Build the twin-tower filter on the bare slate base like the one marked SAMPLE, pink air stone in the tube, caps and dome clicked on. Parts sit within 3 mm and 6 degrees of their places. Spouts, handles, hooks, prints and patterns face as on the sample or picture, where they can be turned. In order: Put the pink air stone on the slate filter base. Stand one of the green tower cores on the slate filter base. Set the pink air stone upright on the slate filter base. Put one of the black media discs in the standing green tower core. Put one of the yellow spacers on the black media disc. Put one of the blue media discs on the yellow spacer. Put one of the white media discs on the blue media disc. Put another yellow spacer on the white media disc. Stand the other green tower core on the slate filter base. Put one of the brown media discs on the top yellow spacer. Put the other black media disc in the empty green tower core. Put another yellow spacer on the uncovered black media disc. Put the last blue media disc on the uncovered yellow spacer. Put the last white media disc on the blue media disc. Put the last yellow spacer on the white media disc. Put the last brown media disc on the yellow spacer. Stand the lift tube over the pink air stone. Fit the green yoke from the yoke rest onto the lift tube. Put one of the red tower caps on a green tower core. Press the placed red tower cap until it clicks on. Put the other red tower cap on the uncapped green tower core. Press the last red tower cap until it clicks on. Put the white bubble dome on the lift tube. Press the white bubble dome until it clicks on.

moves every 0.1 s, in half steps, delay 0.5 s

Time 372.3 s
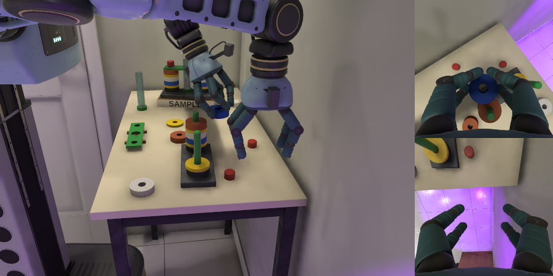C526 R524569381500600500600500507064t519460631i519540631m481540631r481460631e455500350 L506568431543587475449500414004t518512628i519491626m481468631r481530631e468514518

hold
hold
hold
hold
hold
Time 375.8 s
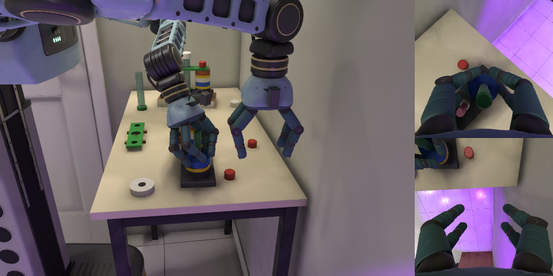C526 R524569382500600500600500507064t519460631i519540631m481540631r481460631e455500350 L496589409538586467434500425027t518523631i519480630m481467631r481532631e468526502

L488382535505500507500
R492498503 L481402566511500511500
R471506511 L471442600514500516500
R444516520 L467480621514500516500
R413526527e464492460 L462510631514500516500
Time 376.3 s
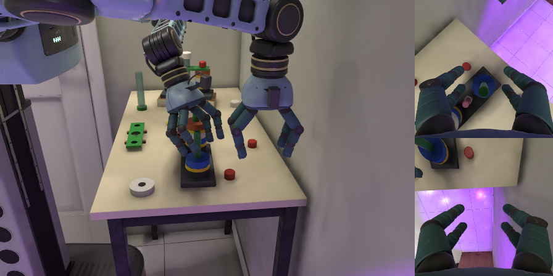C526 R524569382500600500600500507064t519460631i519540631m481540631r481460631e455500350 L496575410538587467434500425066t518541631i519459631m481458631r481543631e469519504

R390534532 L461526635514500516500
R378538535 L459534634516500518500
R371540538 L459536634516500518500
R371540538500502502500 L461538635516500518500
R371540538 L461538635516500518500
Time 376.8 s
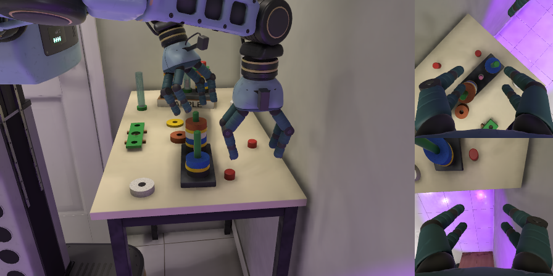C526 R517572384500600500600500507064t519460631i519540631m481540631r481460631e452499346 L490564429530592474434500425067t518542631i519458631m481458631r481542631e468512520

R371542538 L461538635516500518500
R371544538 L459538634516500518500e438504588
R375546537e482530482 L462544631516500518500e433502583
R382550534 L462554627516500518500
R407554526 L466572613516500518500
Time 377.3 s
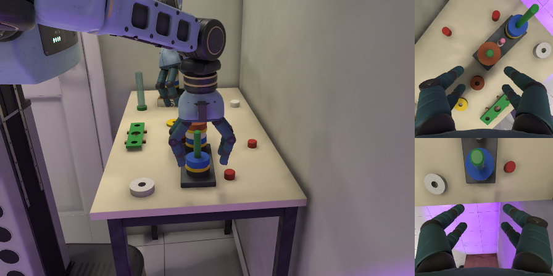C526 R491580392501600499600499506064t519460631i519540631m481540631r481460631e442500337 L482571457519597483434500425067t518542631i519458631m481458631r481542631e460514542

R438556519e504538496 L472588596514500516500
R467540511e506534503 L479594566513500513500
R485522504 L488586535509500509500
L495558513507500507500
L496528504504500502500
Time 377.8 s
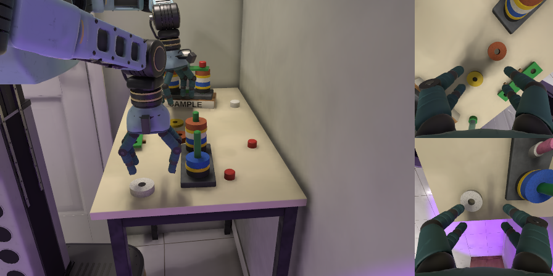C526 R466590399501600499600499506064t519460631i519540631m481540631r481460631e439506334 L474581484507600494434500425067t518542631i519458631m481458631r481542631e447516559

hold
hold
hold
hold
hold
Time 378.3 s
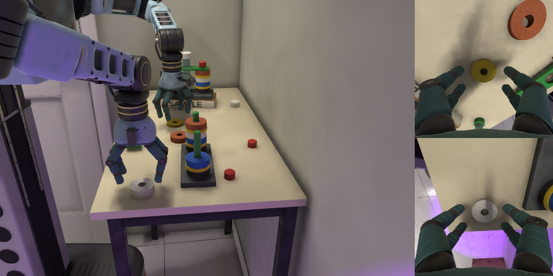C526 R462595400500600500600500506064t519460631i519540631m481540631r481460631e440510334 L472596492500600500434500425067t518542631i519458631m481458631r481542631e444521561

hold
R500500498 L498500498
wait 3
R498500500
hold
hold
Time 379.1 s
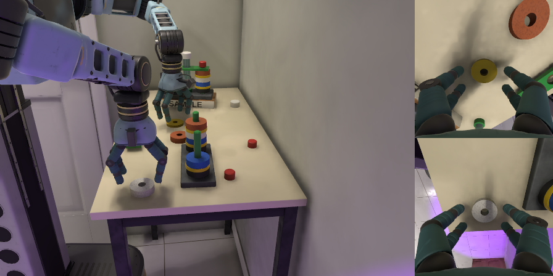C526 R462595400500600500600500506064t519460631i519540631m481540631r481460631e439510334 L472597492500600500434500425067t518542631i519458631m481458631r481542631e444521560

R498524500t500505500i500495500m500495500r500505500
R498544500
R498546500t500505500i500495500m500495500r500505500
R498528500t500505500i500495500m500495500r500505500
Rt500505500i500495500m500495500r500505500
R498502500t500505500i500495500m500495500r500505500 L498498500
Rt500505500i500495500m500495500r500505500
Rt500505500i500495500m500495500r500505500
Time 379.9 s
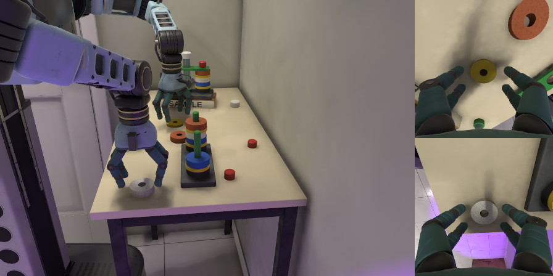C526 R462600400500600499600500506057t519464631i519537631m481537631r481463631e441513335 L472597492500600500434500425067t518542631i519458631m481458631r481542631e444521560

Rt500505500i500495500m500495500r500505500
R498496502t500504500i500495500m500495500r500505500
R498476502t500504500i500494500m500495500r500505500
R498452500t500499500i500499500m500495500r500501500
R498418500t500502500i500495499m500496499r500504499
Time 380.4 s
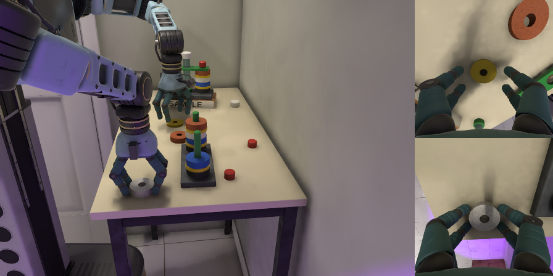C526 R462602400500600500600500506043t519471631i519530631m481530631r481470631e441513335 L472597492500600500434500425067t518542631i519458631m481458631r481542631e444521560

R500394500t500506498i500490497m500491497r500510497
R508380505t500510498i500485496m500487496r500515496e479456488
R519380508i500486496e492452501
R542390519
R565404527
